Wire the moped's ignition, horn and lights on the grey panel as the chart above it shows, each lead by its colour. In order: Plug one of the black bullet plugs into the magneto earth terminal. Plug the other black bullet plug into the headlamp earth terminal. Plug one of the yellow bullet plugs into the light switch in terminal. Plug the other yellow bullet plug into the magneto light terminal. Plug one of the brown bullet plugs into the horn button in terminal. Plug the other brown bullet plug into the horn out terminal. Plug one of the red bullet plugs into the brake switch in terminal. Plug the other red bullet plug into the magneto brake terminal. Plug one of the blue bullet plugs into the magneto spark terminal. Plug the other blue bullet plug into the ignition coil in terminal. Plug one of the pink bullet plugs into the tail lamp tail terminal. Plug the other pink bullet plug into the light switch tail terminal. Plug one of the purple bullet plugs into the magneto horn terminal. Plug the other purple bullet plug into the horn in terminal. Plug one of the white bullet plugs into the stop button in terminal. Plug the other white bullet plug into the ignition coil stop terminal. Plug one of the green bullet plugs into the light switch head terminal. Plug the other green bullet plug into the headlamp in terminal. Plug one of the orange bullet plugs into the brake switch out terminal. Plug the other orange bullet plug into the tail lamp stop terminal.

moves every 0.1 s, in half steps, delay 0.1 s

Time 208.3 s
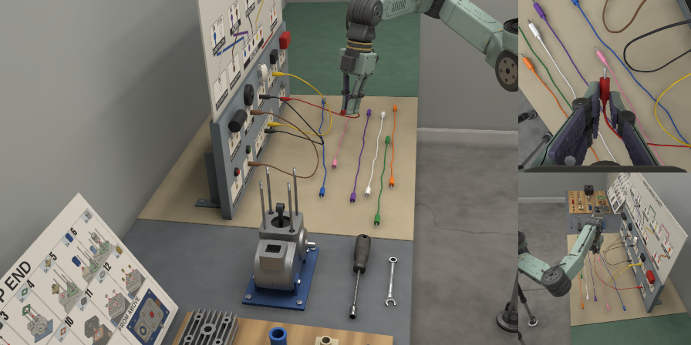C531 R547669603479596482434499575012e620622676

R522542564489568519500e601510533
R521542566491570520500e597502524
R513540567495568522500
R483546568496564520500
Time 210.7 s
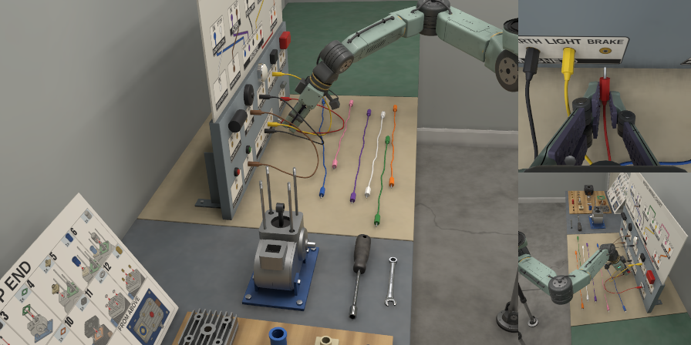C531 R508694636446583513523500597012e617635677

R482496504
R483496502
R484498505
R484500505
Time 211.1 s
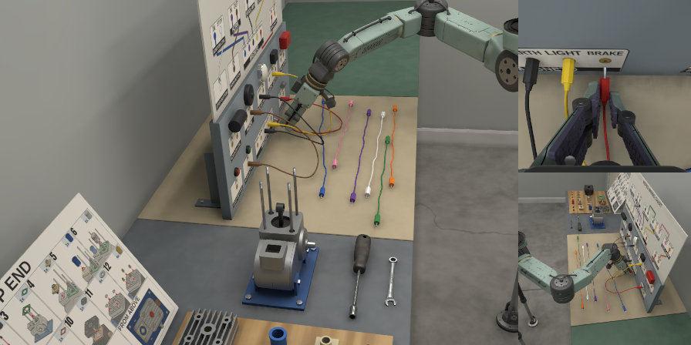C531 R505693637446583513523500597012e615636676

R486500504
R493500501
R495496502501500503500
R497494501502500505500
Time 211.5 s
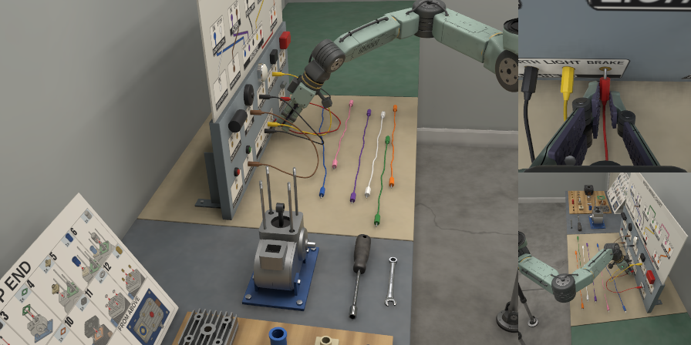C531 R503693638446583513523500597012e614636676

R500488500502500513500e513490505
R502484501505498516500e520492509
R504478500505498516500
R504476502505498519500
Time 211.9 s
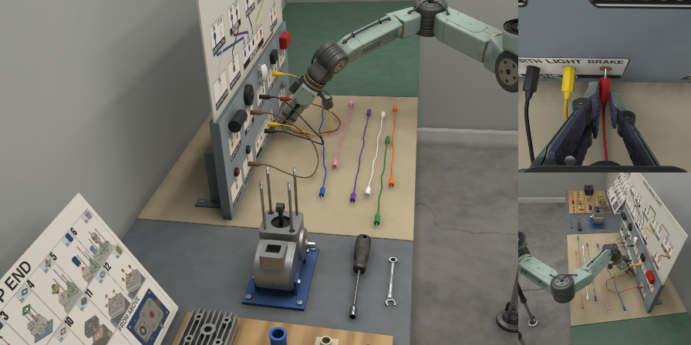C531 R503693638441580514523500597012e617635677

R499476502504498518500
R495482502504498518500
hold
R495492502
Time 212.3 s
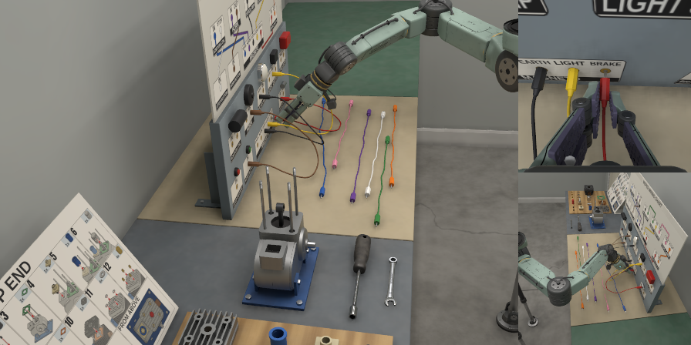C531 R504690638434573515522500598012e620637679

hold
R497494501
hold
R492496502
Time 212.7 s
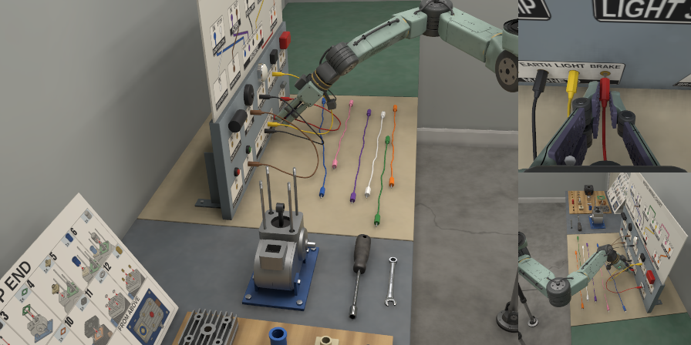C531 R504689638433573515522500598012e620637679

R486498504
R484500505
R484500505
R479500505
